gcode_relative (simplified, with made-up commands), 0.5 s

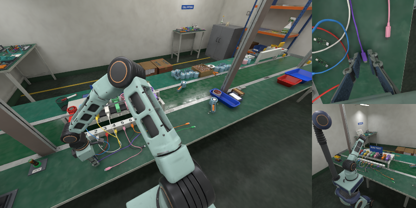R 393 299 28, -1 1 -100, -98 -18 1, 22. Base. Camera -4 99 718, 67 -32 -67, -43 -90 0

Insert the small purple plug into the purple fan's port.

G91 G1 X0.3 Y-0.5 Z-4.0
